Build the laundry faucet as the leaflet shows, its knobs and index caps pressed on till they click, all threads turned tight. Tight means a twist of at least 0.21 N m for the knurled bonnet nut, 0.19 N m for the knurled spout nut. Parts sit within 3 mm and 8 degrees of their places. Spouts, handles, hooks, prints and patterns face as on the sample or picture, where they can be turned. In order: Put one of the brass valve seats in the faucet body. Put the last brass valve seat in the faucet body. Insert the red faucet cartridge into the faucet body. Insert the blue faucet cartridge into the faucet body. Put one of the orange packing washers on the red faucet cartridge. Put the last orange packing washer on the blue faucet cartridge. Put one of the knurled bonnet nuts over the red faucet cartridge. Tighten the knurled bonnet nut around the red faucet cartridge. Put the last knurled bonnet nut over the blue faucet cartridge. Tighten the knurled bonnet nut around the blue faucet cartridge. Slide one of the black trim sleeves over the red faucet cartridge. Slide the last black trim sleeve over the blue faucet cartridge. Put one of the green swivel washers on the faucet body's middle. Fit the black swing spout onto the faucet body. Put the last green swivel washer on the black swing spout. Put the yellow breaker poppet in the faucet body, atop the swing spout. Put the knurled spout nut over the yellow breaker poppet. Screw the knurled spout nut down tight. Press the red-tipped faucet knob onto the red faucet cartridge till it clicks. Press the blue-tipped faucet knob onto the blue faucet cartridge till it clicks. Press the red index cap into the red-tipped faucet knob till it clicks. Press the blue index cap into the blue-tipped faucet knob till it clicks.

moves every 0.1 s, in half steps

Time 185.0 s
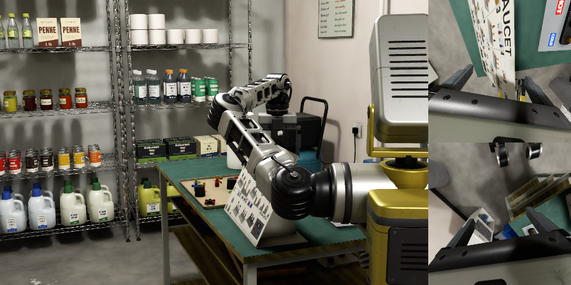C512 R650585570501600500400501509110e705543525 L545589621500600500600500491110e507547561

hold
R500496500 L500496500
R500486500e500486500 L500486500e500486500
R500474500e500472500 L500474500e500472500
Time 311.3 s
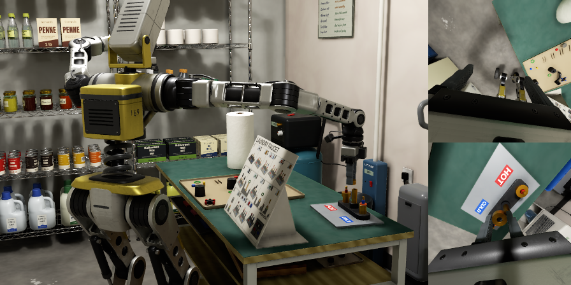C512 R613622656500600501539499592030e551545625 L421551806500600500591500459110e365509763

R542522427499434498500
R533530447499454498500
R518532472497474499500
R505530490498488501500
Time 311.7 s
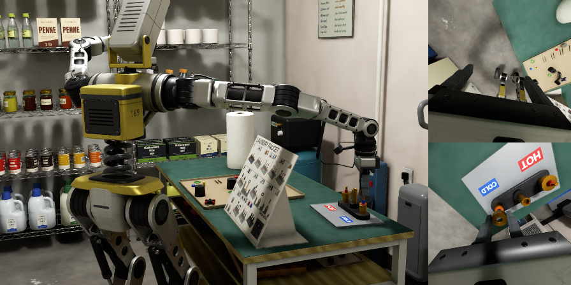C512 R619628647500600500510500599030e552548630 L421551806500600500591500459110e365509763

R501520497500496500500
R500510500
hold
hold
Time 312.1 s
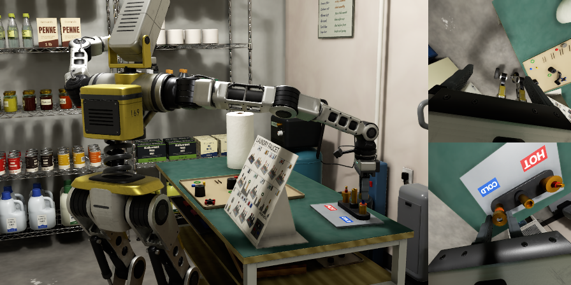C512 R619630646500600500509500600030e553549632 L421551806500600500591500459110e365509763

hold
R498508501
R496516500
R496520500
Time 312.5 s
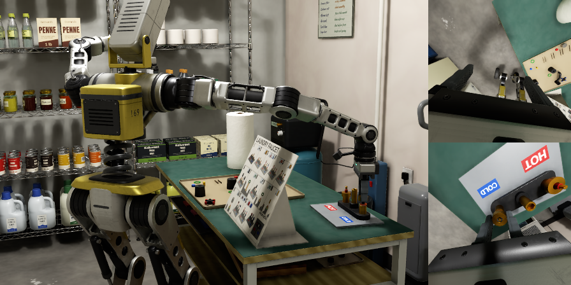C512 R618633646500600500509500600030e553550632 L421551807500600500591500459110e365509763

R500522500
R502520499
R500514500
R500510500
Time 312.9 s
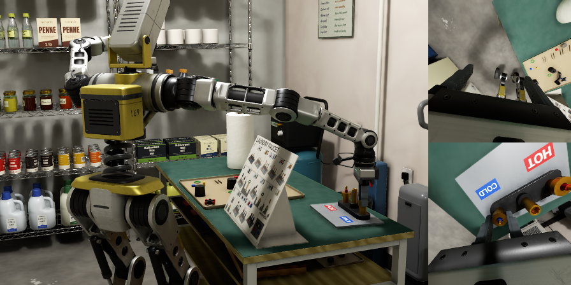C512 R618637646500600500509500600030e553552634 L421551806500600500591500459110e365509763

R498508501
hold
hold
R499506503500546500500
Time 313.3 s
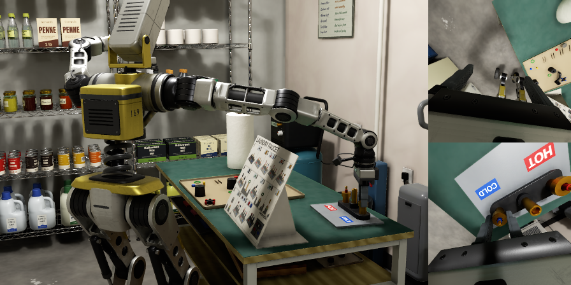C512 R618637646500600500514500599030e553552635 L421551806500600500591500459110e365509763

R499506503500592500500
R499506503500606500500
R499506503500608500500
R502506503502608499500
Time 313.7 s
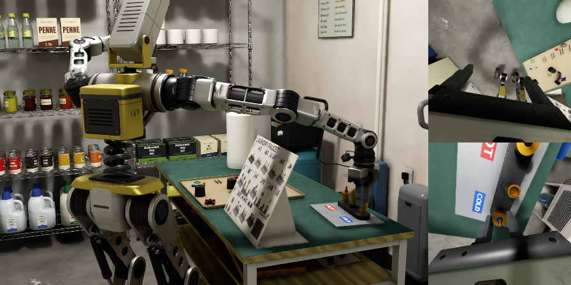C512 R618637646500600500581500559030e553553635 L421551806500600500591500459110e365509763

R502506503502608499500
R502506503502610499500
R502506503502610499500
R504506502502608499500
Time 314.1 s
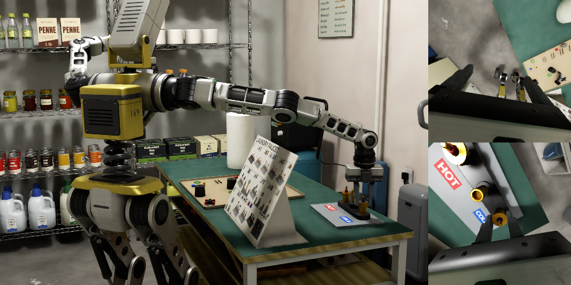C512 R618637647500600499598500481030e553553636 L421551806500600500591500459110e365509763

R504506502502608499500
R503506501502610499500e501496506
R503506501502610499500
R503506501502610499500
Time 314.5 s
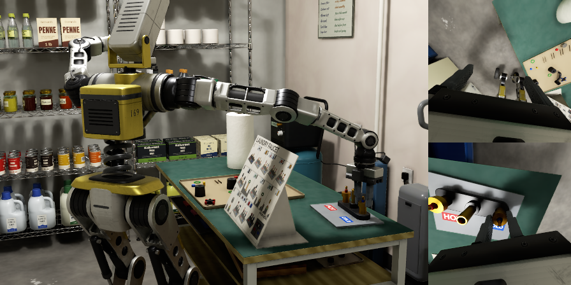C512 R618637646499600500553500415030e553553638 L421551807500600500591500459110e365509763

R504506500502610499500
R504506500502608499500
R503506498501608497500
R502506499499610498500
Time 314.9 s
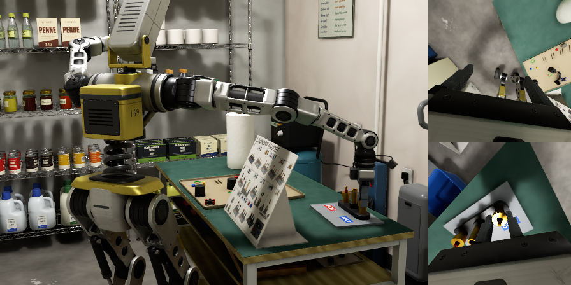C512 R618637646500600500474500403030e553553637 L421551807500600500591500459110e365509763

R502506499500610500500
R502506499502608499500
R501506497500608500500
R501506497500610500500
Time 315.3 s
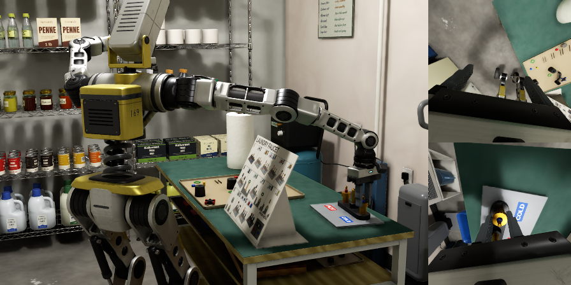C512 R618637646500600500412500453030e554553638 L421551807500600500591500459110e365509763

R499506498499610498500
R499506498500610500500
R499506498502610499500
R499506498500610500500
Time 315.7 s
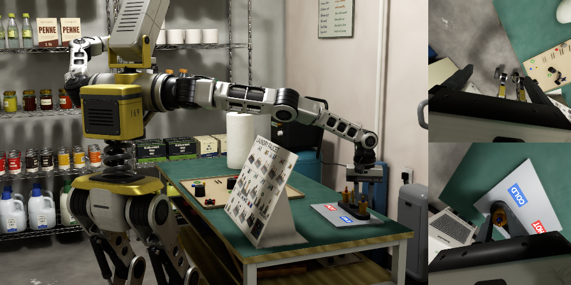C512 R618637646500600500406500533030e553552637 L421551807500600500591500459110e365509763

R500506500500608500500
R498506501500608500500
R498506501500602500500
R498506501500564500500
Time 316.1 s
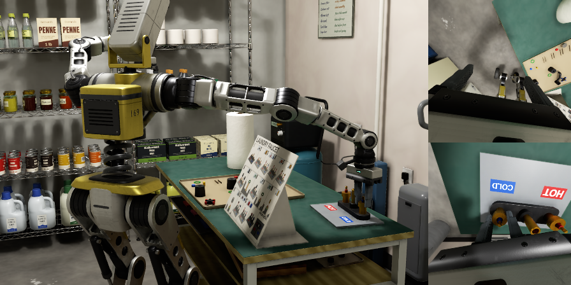C512 R618637646500600500453500588030e553552637 L421551806500600500591500459110e365509763

R498506501500524500500
hold
hold
R498506501500500500510
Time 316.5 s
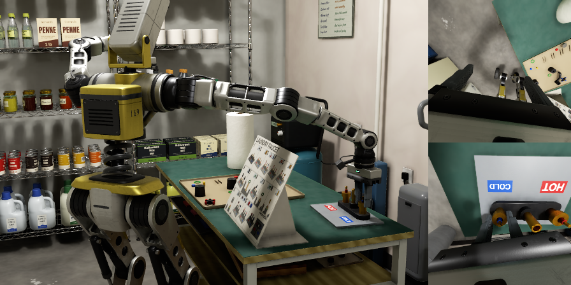C512 R618637646500600500458500591030e553552637 L421551806500600500591500459110e365509763

R498506501500500500508
hold
hold
R501498497500492500500
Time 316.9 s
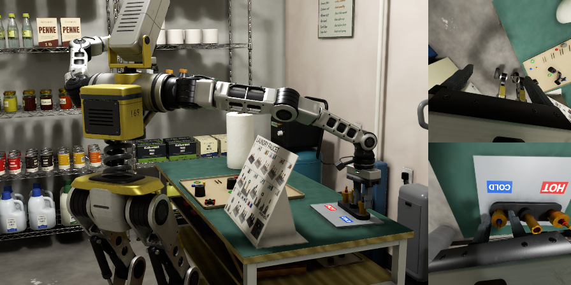C512 R618638646500600500457500590038e553552637 L421551806500600500591500459110e365509763

R502498499500454500500
R502500499500412500500
R502500499500394500500
R502500499500392500500
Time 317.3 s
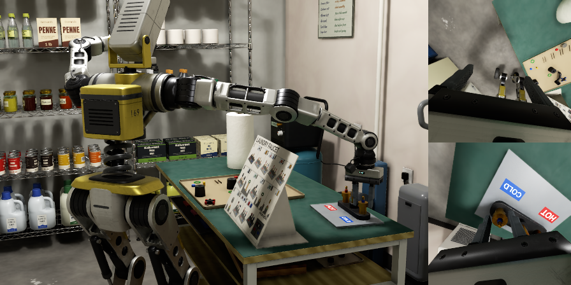C512 R618638646500600500411500546038e553552637 L421551806500600500591500459110e365509763

R500500500499390498500
R502498499499390498500
R502498499500390500500
R501500502498390501500
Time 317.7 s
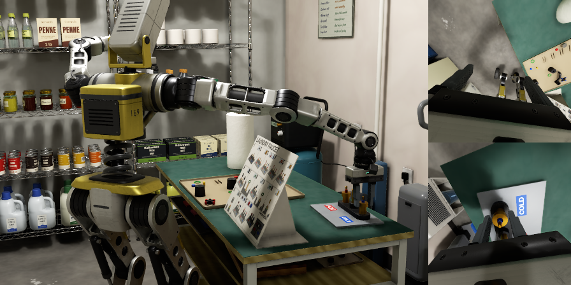C512 R618637646500600500406500465038e553553636 L421551806500600500591500459110e365509763

R501500502500390500500
R500500500500390500500
R502498499499392498500
R501498502500392500500
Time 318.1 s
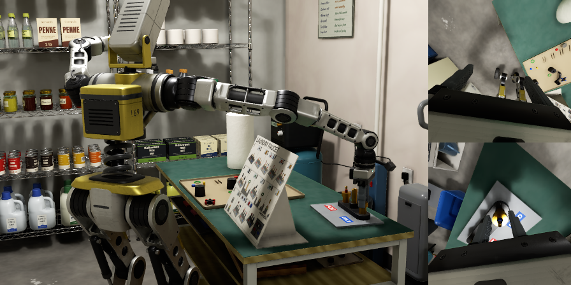C512 R619637646500600500463500407038e553553636 L421551806500600500591500459110e365509763

R500500500500390500500
R499500503500390500500
R500500500500390500500
R500500500500390500500
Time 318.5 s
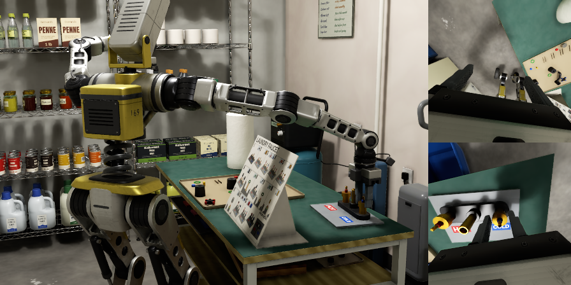C512 R619637646500600500544500410038e553554636 L421551806500600500591500459110e365509763

R500500500499390498500e503492501
R498500501499390498500
R498500501500392500500
R500500500500392500500
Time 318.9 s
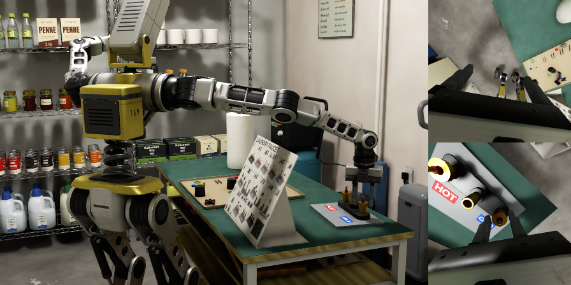C512 R618637647500600500596500472038e553553636 L421551806500600500591500459110e365509763

R500500500500390500500
R500500500500390500500
R500500500500390500500
R500500500498390501500
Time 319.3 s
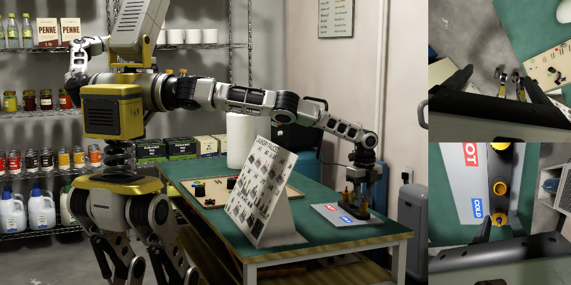C512 R618637646500600500585500552038e553553635 L421551806500600500591500459110e365509763

R500500500498390501500
R500500500500390500500
R499500498500390500500
R499500498500398500500
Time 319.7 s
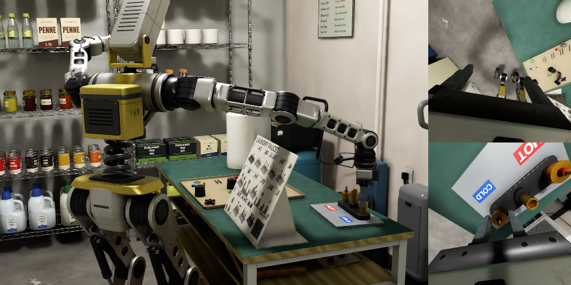C512 R618637646500600500519500598038e553554635 L421551806500600500591500459110e365509763

R500500500500438500500
R500500500500478500500
hold
R500502500500500500462
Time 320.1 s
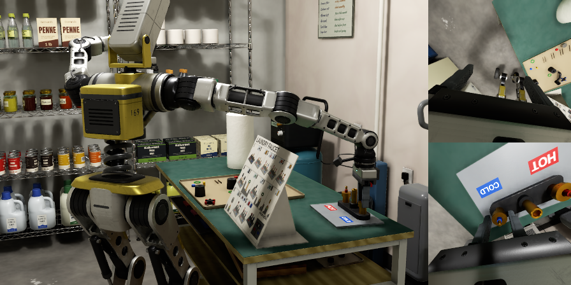C512 R618637646500600500500500600033e553554635 L421551806500600500591500459110e365509763

hold
hold
hold
R500500500500508500500
R500502500500548500500
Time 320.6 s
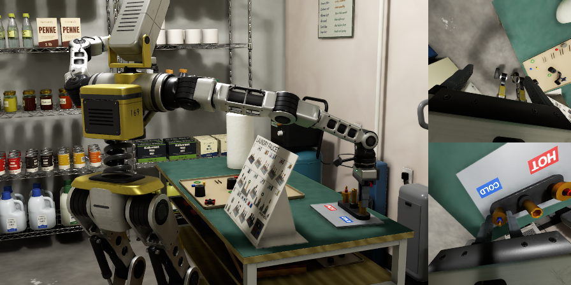C512 R618637646500600500503500600029e553554635 L421551806500600500591500459110e365509763

R500504500500588500500
R500504500500606500500
R500506500500610500500
R501506502500610500500
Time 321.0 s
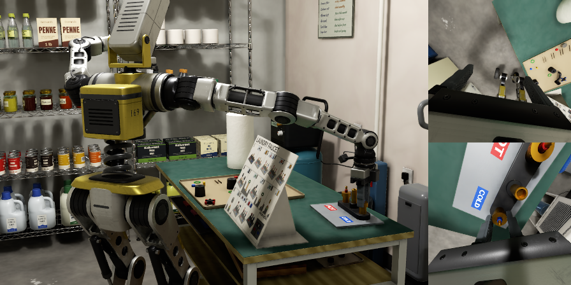C512 R618637646500600500570500572029e553554635 L421551807500600500591500459110e365509763

R501506502500610500500
R501506502500610500500e500496504
R501506502500610500500
R501506502500610500500
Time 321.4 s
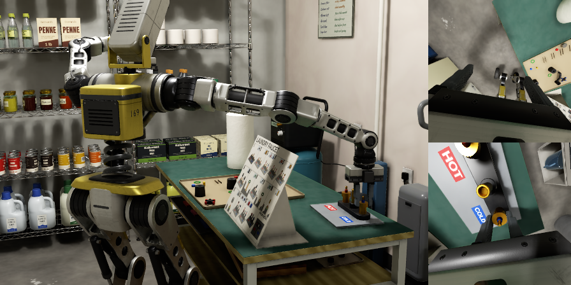C512 R618637646500600500600500497029e553554636 L421551807500600500591500459110e365509763

R501506502502610499500
R501506502502610499500
R501506502500610500500
R501506502500610500500
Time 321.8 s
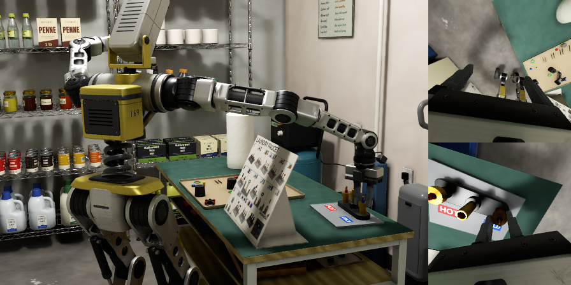C512 R618637646500600500565500424029e553554636 L421551806500600500591500459110e365509763

R501506502500610500500
R501506502500612500500
R501506502500612500500
R503506501502610499500e500496504
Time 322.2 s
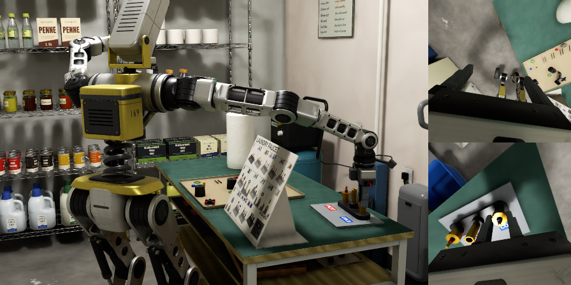C512 R618637646500600500486500401029e553554636 L421551806500600500591500459110e365509763

R503506501502610499500
R503506501502610499500
R503506501502610499500
R503506501502610499500
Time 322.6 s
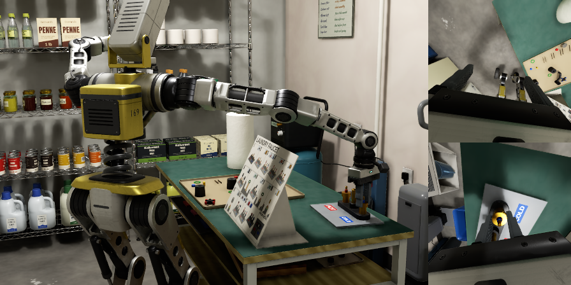C512 R618637646500600500417500444029e553553637 L421551807500600500591500459110e365509763

R502506499502610499500
R500506500502610499500
R500506500500610500500
R500506500500610500500
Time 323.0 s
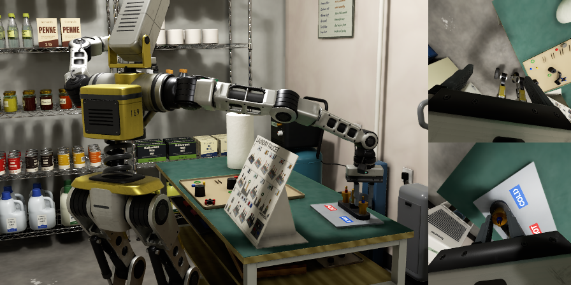C512 R618637646500600500403500524029e553553637 L421551806500600500591500459110e365509763

R500506500500612500500
R500506500500612500500
R500506500500602500500e501496506
R500506500500562500500
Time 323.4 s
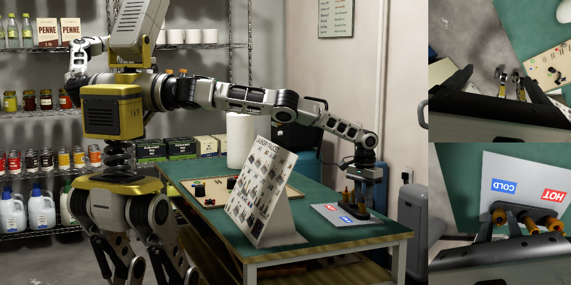C512 R618637646500600500451500587029e554553638 L421551806500600500591500459110e365509763

R500506500500522500500
hold
hold
R500506500500500500510
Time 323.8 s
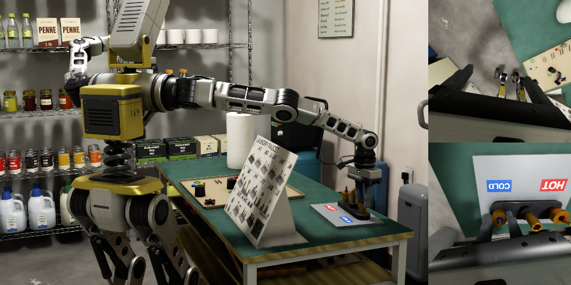C512 R618637646500600500460500592029e554552638 L421551807500600500591500459110e365509763

R500506500500500500509
hold
hold
R500500500499492498500
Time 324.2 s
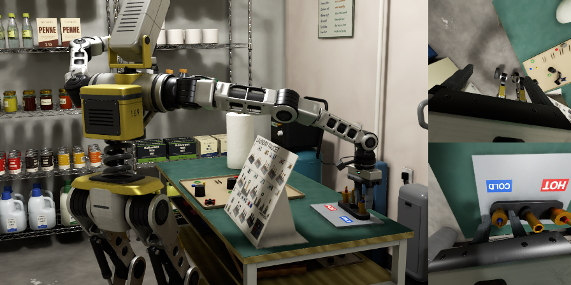C512 R618638646500600500460500592038e554553638 L421551806500600500591500459110e365509763

R500500500500452500500
R500498500500412500500
R501498502500394500500
R500498500500390500500
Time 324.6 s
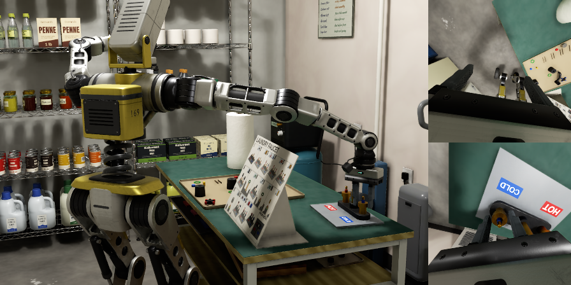C512 R618638647500600500418500557038e553553637 L421551806500600500591500459110e365509763

R500500500500390500500
R500500500500392500500
R500500500500390500500
R501500497500390500500
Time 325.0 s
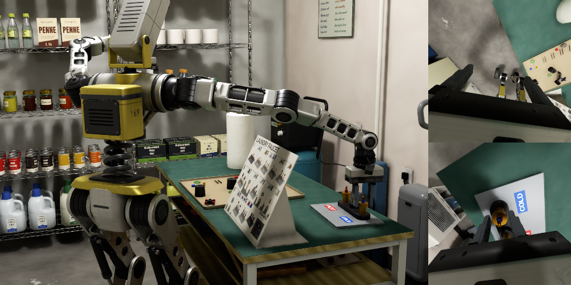C512 R618638647500600500403500477038e553553637 L421551806500600500591500459110e365509763

R502498499499390498500
R501498502499390498500
R500498500500390500500
R499500498500390500500
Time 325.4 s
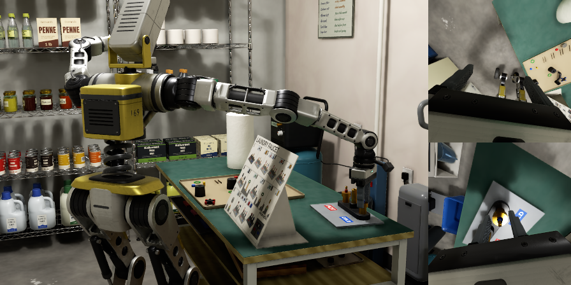C512 R618637646500600500452500412038e553553636 L421551806500600500591500459110e365509763

R500500500500392500500
R500500500500392500500
R499500503500390500500
R500500500500390500500e499496503
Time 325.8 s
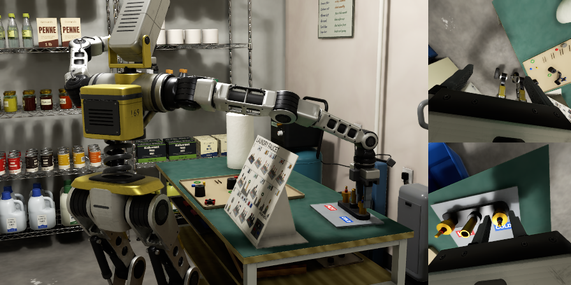C512 R618637647500600500532500405038e553554635 L421551807500600500591500459110e365509763

R500500500500390500500
R501500502500390500500
R500500500499390498500
R499500498499390498500
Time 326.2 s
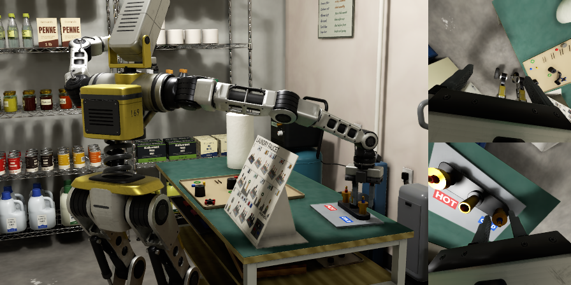C512 R618637647500600500592500460038e553553635 L421551807500600500591500459110e365509763

R500500500500390500500
R500500500500390500500
R500500500500392500500
R500500500500392500500
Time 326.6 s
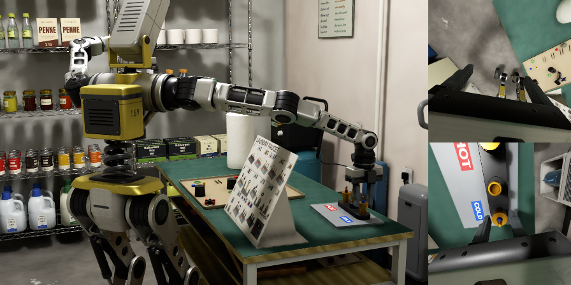C512 R618637646500600500591500541038e553554635 L421551806500600500591500459110e365509763

R500500500498390501500
R500500500498390501500
R500500500500390500500
R500500500500398500500
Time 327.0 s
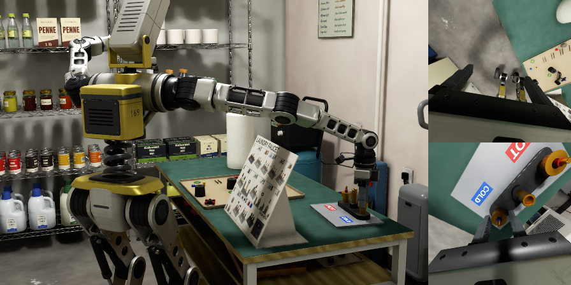C512 R618637647500600500531500595038e553554635 L421551807500600500591500459110e365509763

R500500500500436500500
hold
hold
R500500500500500500461
